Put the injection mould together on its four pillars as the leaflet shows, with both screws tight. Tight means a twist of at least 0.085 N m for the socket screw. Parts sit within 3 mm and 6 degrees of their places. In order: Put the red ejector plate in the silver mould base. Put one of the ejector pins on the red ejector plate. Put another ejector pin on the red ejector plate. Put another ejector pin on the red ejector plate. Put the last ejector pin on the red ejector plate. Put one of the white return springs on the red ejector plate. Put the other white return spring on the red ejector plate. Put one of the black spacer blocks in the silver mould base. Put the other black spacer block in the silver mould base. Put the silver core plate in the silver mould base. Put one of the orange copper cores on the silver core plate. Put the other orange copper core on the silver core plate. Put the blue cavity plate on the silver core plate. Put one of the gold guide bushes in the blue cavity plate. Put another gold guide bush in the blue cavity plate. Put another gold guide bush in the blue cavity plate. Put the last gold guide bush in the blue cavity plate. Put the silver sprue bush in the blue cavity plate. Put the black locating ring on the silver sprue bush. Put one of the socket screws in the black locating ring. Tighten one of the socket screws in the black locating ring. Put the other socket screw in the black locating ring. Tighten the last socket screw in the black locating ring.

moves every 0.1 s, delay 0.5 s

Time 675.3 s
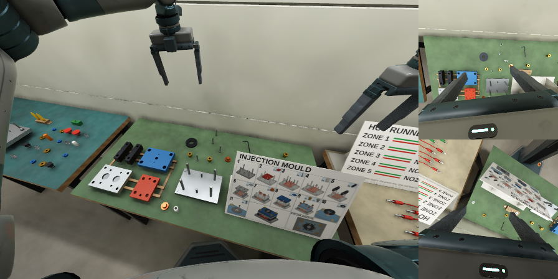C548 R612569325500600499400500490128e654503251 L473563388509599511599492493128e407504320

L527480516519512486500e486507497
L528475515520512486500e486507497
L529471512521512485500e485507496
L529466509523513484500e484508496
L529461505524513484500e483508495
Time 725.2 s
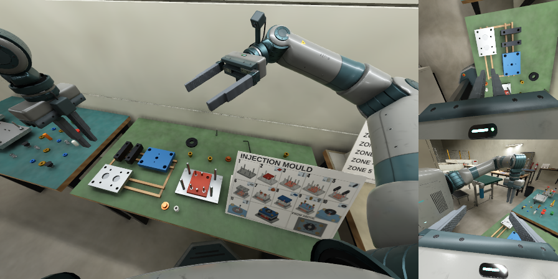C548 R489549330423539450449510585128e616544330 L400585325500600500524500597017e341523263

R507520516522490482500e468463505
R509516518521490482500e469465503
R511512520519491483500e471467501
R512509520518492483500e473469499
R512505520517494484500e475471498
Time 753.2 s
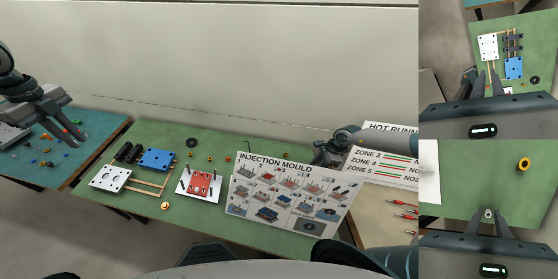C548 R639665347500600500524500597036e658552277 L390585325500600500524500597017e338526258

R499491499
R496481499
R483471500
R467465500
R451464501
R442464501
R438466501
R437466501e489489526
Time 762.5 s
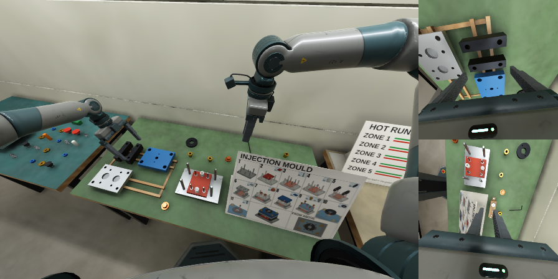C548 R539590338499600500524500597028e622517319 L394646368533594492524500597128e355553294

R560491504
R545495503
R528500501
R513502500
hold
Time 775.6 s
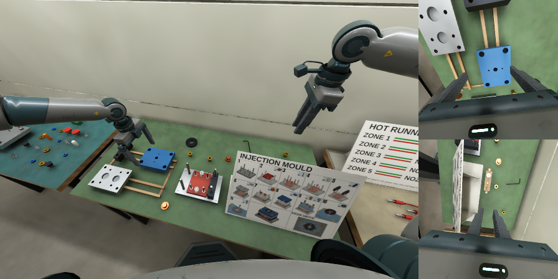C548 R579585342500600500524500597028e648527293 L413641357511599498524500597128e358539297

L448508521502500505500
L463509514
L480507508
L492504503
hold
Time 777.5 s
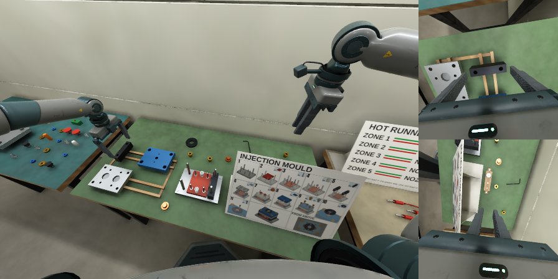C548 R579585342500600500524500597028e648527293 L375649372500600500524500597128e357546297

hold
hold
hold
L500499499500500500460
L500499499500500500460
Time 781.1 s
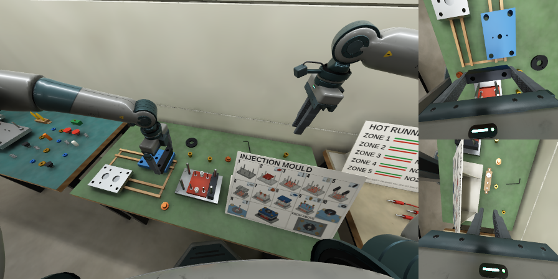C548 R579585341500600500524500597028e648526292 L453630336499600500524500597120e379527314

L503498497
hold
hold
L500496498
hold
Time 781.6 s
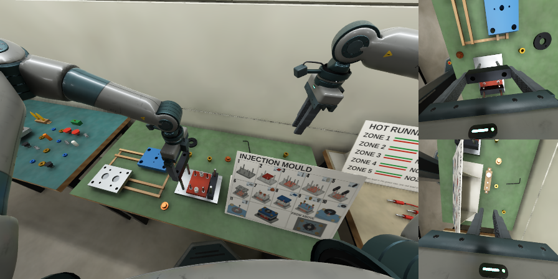C548 R579585342500600500524500597028e648526292 L470627328499600500524500597120e393524321

hold
hold
hold
hold
hold
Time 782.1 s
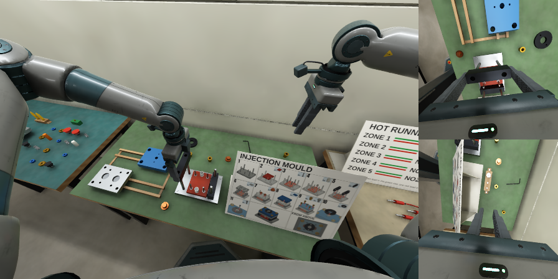C548 R579585341500600500524500597028e648526292 L471627328500600500524500597120e393525322

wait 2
L499503499
L499510499e502508503
L498514499e501511503
L499513499e501510503
L499511499e500508502
L499510499e503510503
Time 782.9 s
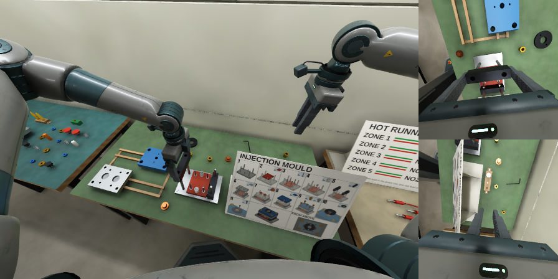C548 R579585341500600500524500597028e648526292 L470627328500600500524500597120e393525322

L499514499e501512503
L499519499e503516504
L499525499e505520505
L499528498e504520505
Re498499502 L499529498e505523505
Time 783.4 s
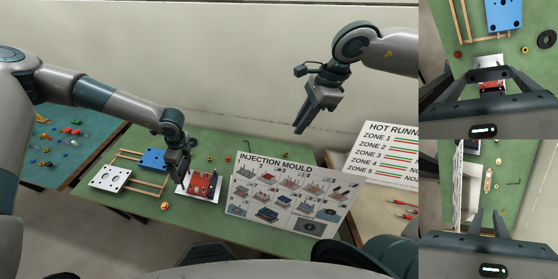C548 R579585341500600500524500597028e648526292 L470634328500600500524500597120e394529323

Re498500502 L499529498e504524504
L499528498e503522503
L500524499e504517503
L500517499
L499510499
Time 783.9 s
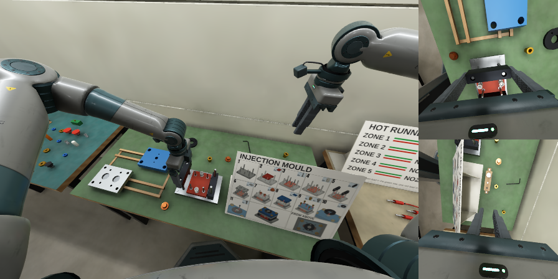C548 R579586342500600500524500597028e648527292 L470644328500600500524500597120e396537325

hold
hold
hold
hold
hold
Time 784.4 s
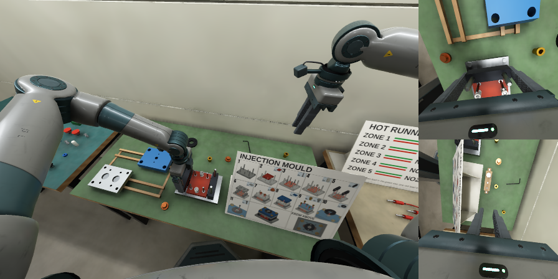C548 R579585341500600500524500597028e648526292 L470657328500600500524500597120e398545326

L499500498500500499510
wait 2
L499500499500500500500
L499496499
L499488499
L499474499
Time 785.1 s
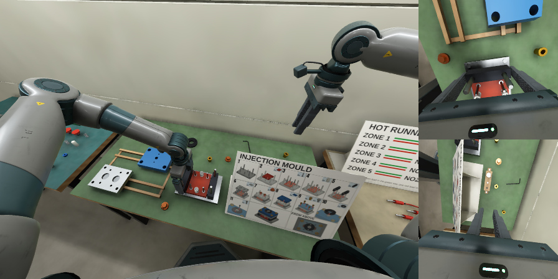C548 R579586342500600500524500597028e648526292 L470658328500600500524500597128e397547326

L499458499
L496447499e492461493
L491442499e488456489
L478454499
L460475499
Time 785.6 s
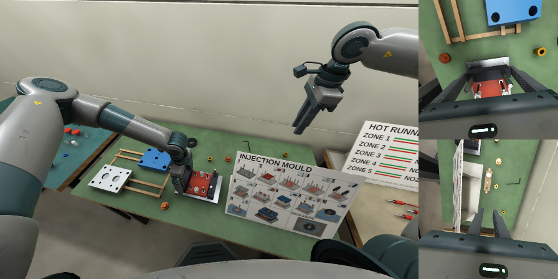C548 R579586342500600500524500597028e648526292 L470655328500600500524500597128e397545326

L444495500
L436507500
L434511501e449506464
L434513500e452506462
L435512501e451514458
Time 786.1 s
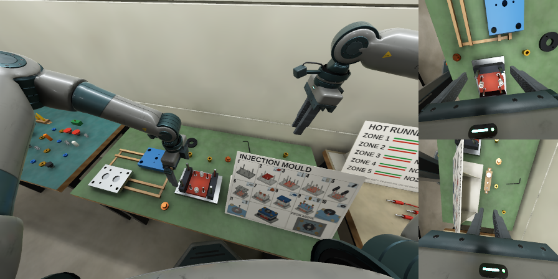C548 R579586342499600500524500597028e648526293 L466636329500600501524499597128e391531322

L435512501e450522454
L434512501e457521455
L433513501e462516455
L433512501e465521453
L434512501
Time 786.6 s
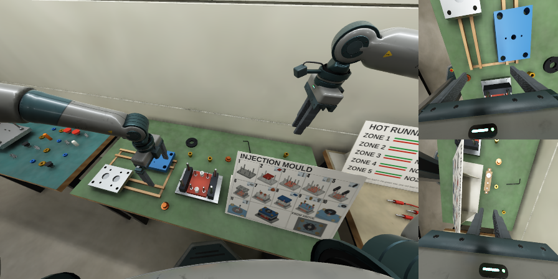C548 R579585342500600500524500597028e648526293 L436639330501600500524500597128e365532304

L435512501
L435512501
L436512501e484506468
L437512501
L447511501
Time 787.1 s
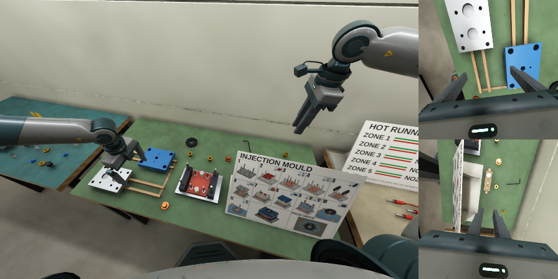C548 R579585342500600500524500597028e648526293 L411643331501600500524500597128e350538287

L463511499
L480508500
L492504500
hold
hold
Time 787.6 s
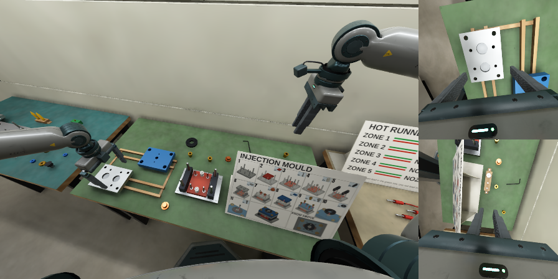C548 R579586342500600500524500597028e648526293 L381651332501600500524500597128e339545267

hold
hold
hold
hold
hold
hold
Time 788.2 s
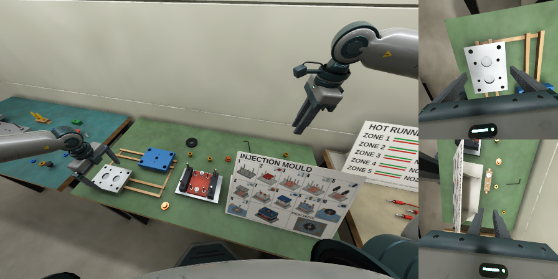C548 R579585342500600500524500597028e648526293 L376653332500600500524500597128e338546265

hold
L501504498
L501510498
L501516498
L501519499
L501518500
L500516499
L500509499
L500504499
hold
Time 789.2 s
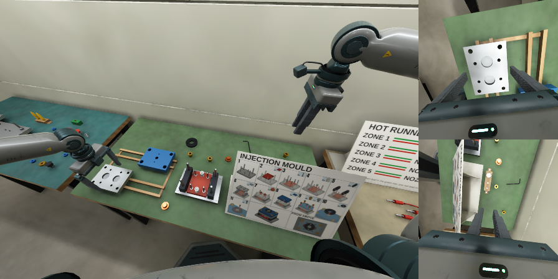C548 R579585342500600500524500597028e648526293 L376656332500600500524500597128e339547266

hold
L500499499500500500460
L500499499500500500460
L500499499500500500460
L500499499500500500490
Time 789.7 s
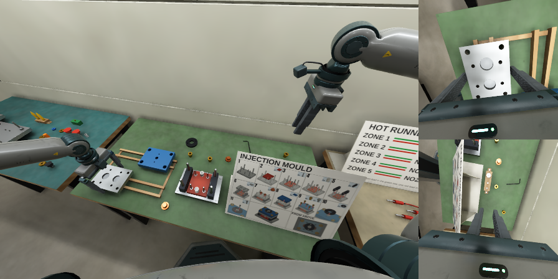C548 R579585342500600500524500597028e648526293 L376662332500600500524500597128e340550268

L500499499500500500490
L500499499500500500490
hold
hold
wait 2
L501491499
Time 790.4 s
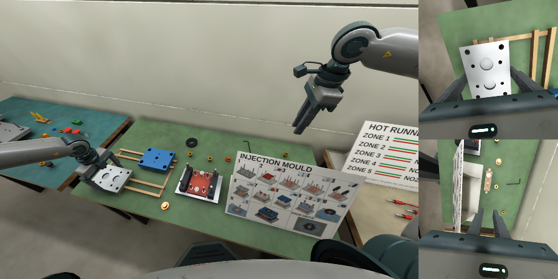C548 R579585342500600500524500597028e648526293 L376662332500600500524500597120e340550268

L504483499
L517473499
L532467498
L549465496
L558467496
L564470495
Re499501502 L564473495500501500500e519489537
Re499501502 L564474495e522488540
L564474495e526486542
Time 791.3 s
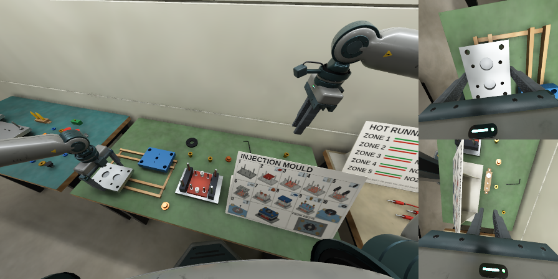C548 R579585342500600500524500597028e649526292 L381656331500600500523500597120e340548267

L564474494e529486543
L564473494
L564474494
L564476494
L565478495e544489545
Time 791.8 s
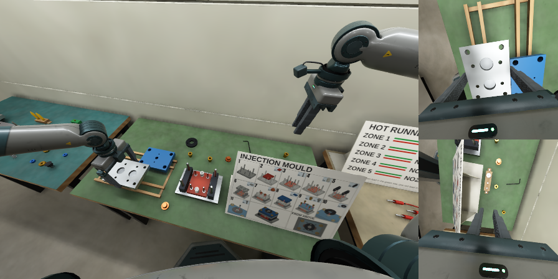C548 R579585342500600500524500597028e649526293 L409643329499600500524500597120e348543283

L566481495e549489545
L566485494e553491544
L566489494e557495542
L567491494e559498539
L567493494e562499536
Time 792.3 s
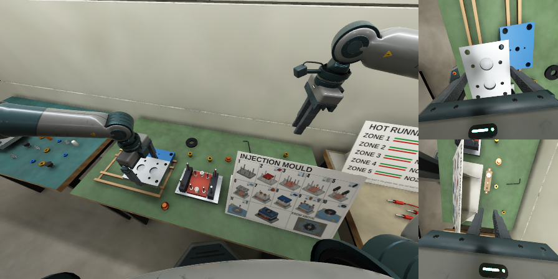C548 R579585342500600500524500597028e648526293 L437634327499600500524500597120e363538303

L565493494e561500531
L561494494e558499526
L546497495e545502518
L529500496e530504511
L512501498e514504505
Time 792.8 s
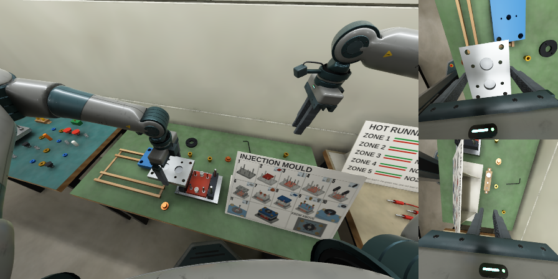C548 R579585342500600500524500597028e648526292 L465629325499600500524500597120e388535321

Le503503501
hold
hold
hold
hold
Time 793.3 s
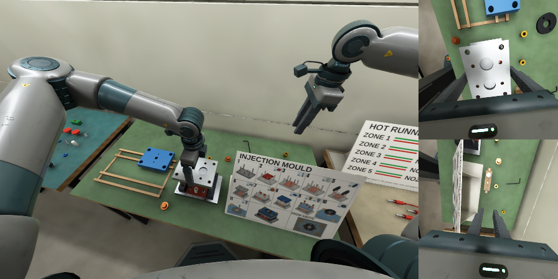C548 R579585341500600500524500597028e647526292 L486629324499600500524500597120e405536328

hold
hold
hold
hold
hold
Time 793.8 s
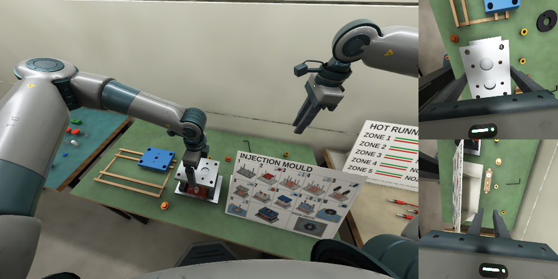C548 R579585341500600500524500597028e648526292 L487629324500600500524500597120e406536329

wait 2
L499502499
L499508499
L498512499500499500500e501509501
L499512499e502509502
L499510499e501509501
L499508499e501505501
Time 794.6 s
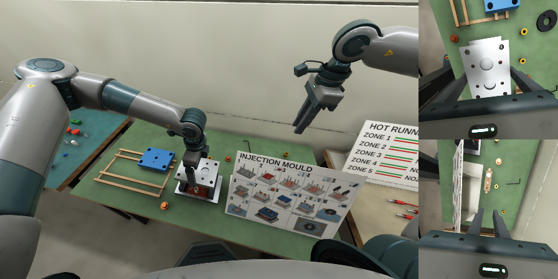C548 R579585341500600500524500597028e648526292 L487629324500600500524500597120e406536329

L498511498
L499512499
L500518498
L500522498
L499522498
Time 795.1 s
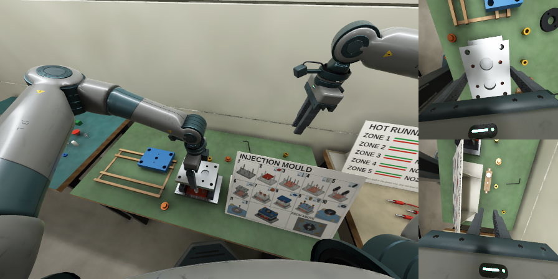C548 R579586341500600500524500597028e648526292 L487636324500600500524500597120e407541329

L499520499
L499513499
L499508498
hold
hold
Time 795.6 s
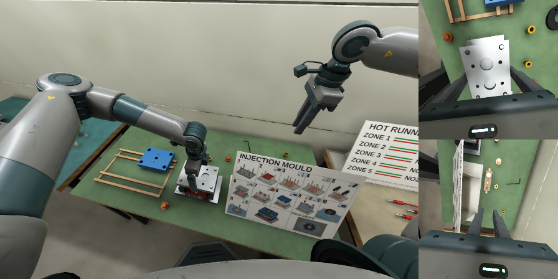C548 R579585341500600500524500597028e648526292 L487644324500600500524500597120e408546330

hold
hold
hold
R500491498 L499500499500500500510
R504485499 L499499499
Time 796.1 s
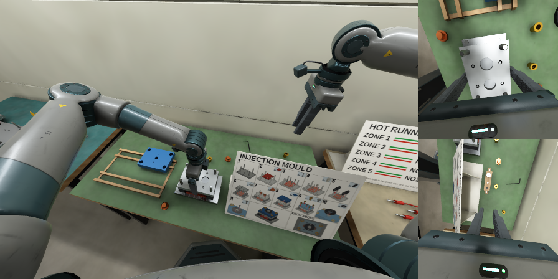C548 R579585341500600500524500597028e648526292 L487651324500600500524500597120e408551330

R520486500 L499492499
R539493502 L499482499
R555501504 L500465500e497474499
R560505504e518518470 L504453502e499465499
R548508502e512513478 L515455514e510468502
R531507501 L527466527e522478505
R514506500 L538481538
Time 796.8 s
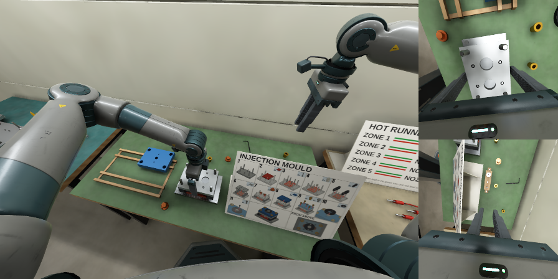C548 R583582342500600500524500597028e650527289 L487649324500600500524500597128e408550330

L543488544500500500460
R500500500 L546488546500500500460
L546486546501500499460
L546492545501500499460
L543505543501500499460
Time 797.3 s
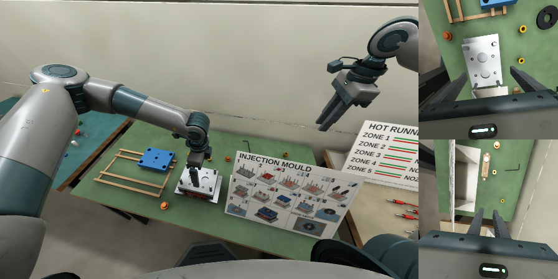C548 R602584344499600500524500597028e655533280 L491634329500600500524500597128e410539331

L537526536501500500488
L528544529
L521556521
L516558517
L511548511
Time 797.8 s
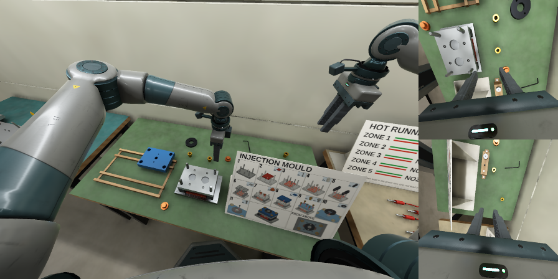C548 R603585344500600500524500597028e656534279 L513629350500600499524501597039e434541334

L506535507
L502519503
hold
hold
hold
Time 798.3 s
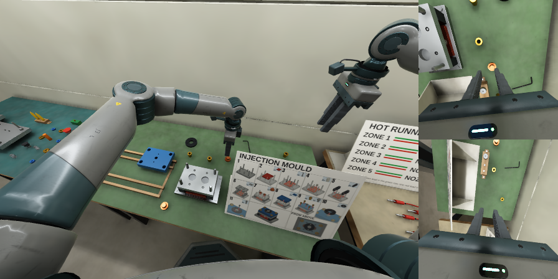C548 R603585344500600500524500597028e656533279 L524646361499600499524501597038e447554334

hold
hold
hold
hold
hold
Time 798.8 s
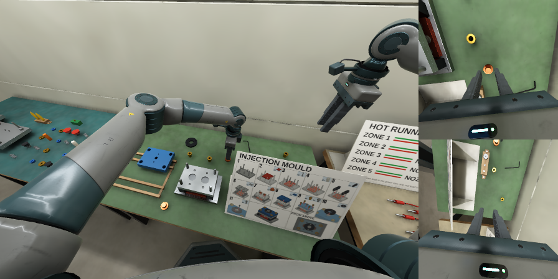C548 R603585344500600500524500597028e656533279 L525656363500600500524500597038e451560333

hold
hold
R498498499
hold
hold
R498499498
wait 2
L499506499
L499514499
L499520498
L499519498
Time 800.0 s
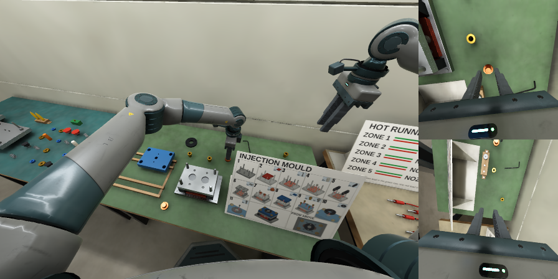C548 R603585344500600500524500597028e656533279 L525656363500600500524500597038e450560333

L499513498
hold
hold
hold
L499499499500500499462
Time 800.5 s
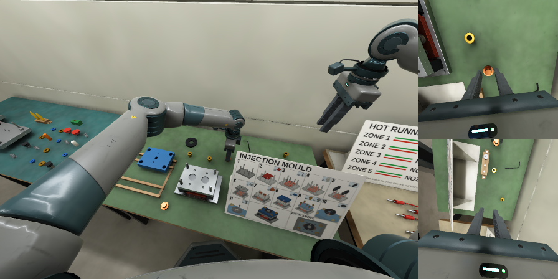C548 R603585344500600500524500597028e656533279 L525661363500600500523500597038e451564332

hold
hold
hold
hold
hold
L499491499
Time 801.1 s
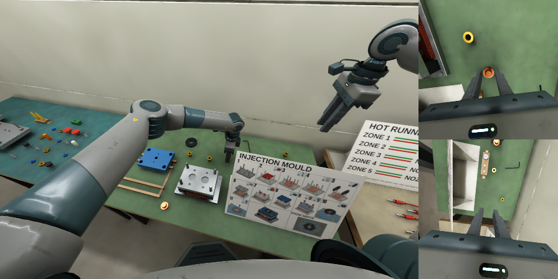C548 R603585344500600500524500597028e656533279 L525663363500600500523500597021e451565332

L499481498
L497464497
L495450494e492466505
L493439492
L492434490
L491434488
L489437486
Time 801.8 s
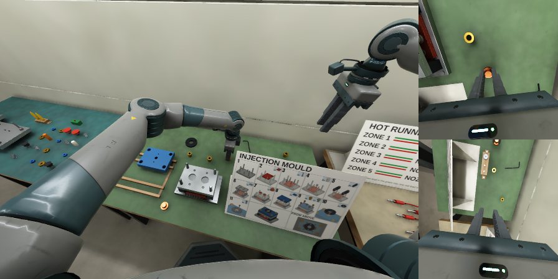C548 R603585344500600500524500597028e656533279 L525660363501600500524500597021e451564332

L482451475
L472468464
L464487454
L460499449
L458505447
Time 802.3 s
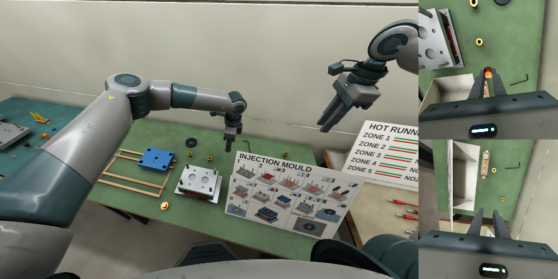C548 R603585344500600500524500597028e656533279 L522632359501600501523499597021e442544334

L458508446e464498495
L460511447e467498494
L463515451e471504495
L471522463e480512497
L481528476
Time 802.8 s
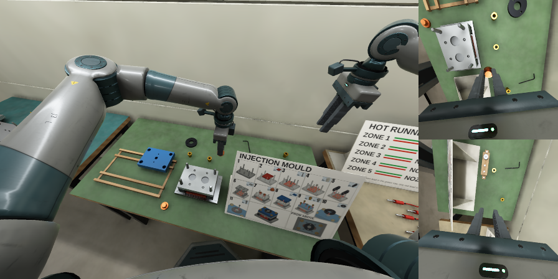C548 R603585344499600500524500597028e656533279 L508625342501600501524499597021e426536333

L491530487
L496525494
L499515498
hold
hold
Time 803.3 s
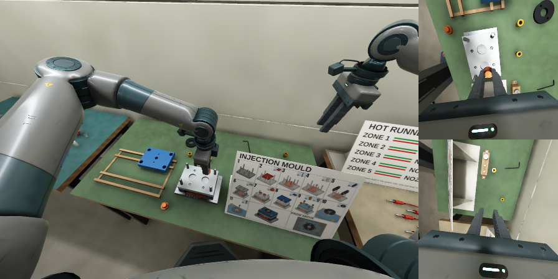C548 R603585344500600500524500597028e656534279 L495633324501600500524500597021e414538332

hold
hold
hold
hold
hold
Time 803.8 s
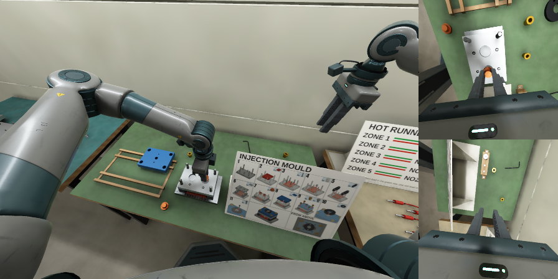C548 R603586344500600500524500597028e656534279 L494640322500600500524500597021e414544332

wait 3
L499503499
L500508498
L500511498
L500510499
L500507499
L499505499
hold
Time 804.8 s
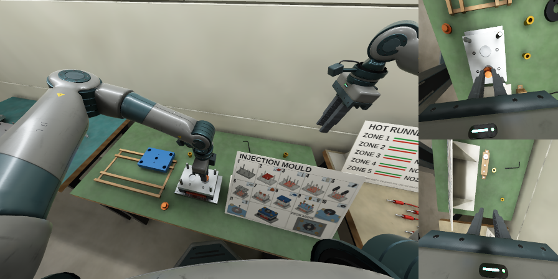C548 R603586344500600500524500597028e656534279 L494640323500600500523500597021e414544332

hold
hold
R498491498500500500510 L499503499
R494485497500501500500 L499506498
R478486493500502500500 L499506498
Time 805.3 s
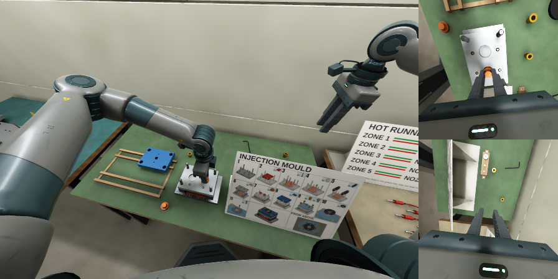C548 R603586344500600500524500597028e656534279 L494644322500600500523500597021e415547332

R459493488500504500500 L499503499501500500510
R443501483500505499500
R435505480500506500500e480482531 L499499499
R432508479500506500500 L499490499
R432508479500507501500 L498480499
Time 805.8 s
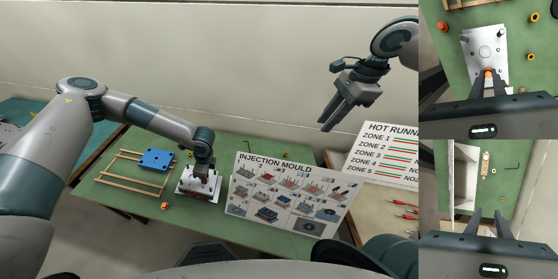C548 R602583343499600500524500597038e656533279 L494646322500600500523500597021e414548332

R432509479500507501500 L493464499
R431509479500507501500e463480544 L483454499e481464493
R431509479499506501500e457479546 L466453499
R430508479499506501500e452478546 L449461499
R430508479499506501500e447480546 L438468499
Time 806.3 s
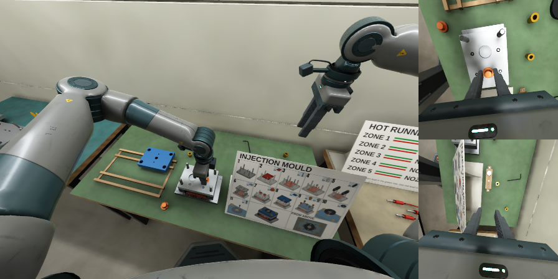C548 R575584336501600501533499594038e647525293 L494644322500600501523499597031e415547332

R430509479500507501500e441482545 L434471499
R431509479500507501500e437484543 L433472499
R432510479500507501500e432486540 L434473498499500501500
R433513479500506501500e429491538 L435473499
R434519480500506501500e426496535 L435473499
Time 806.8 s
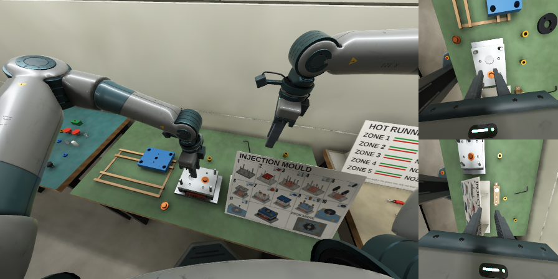C548 R549588328501600500541500591038e633517309 L481628322501600501524499597031e403535328

R437527482500506501500e427505532 L434472499
R441535483500506501500e429513529 L434472499
R445541483500505502500e431521525 L434473499
R448545484500505502500 L435473499
R450547485500505501500 L436473499
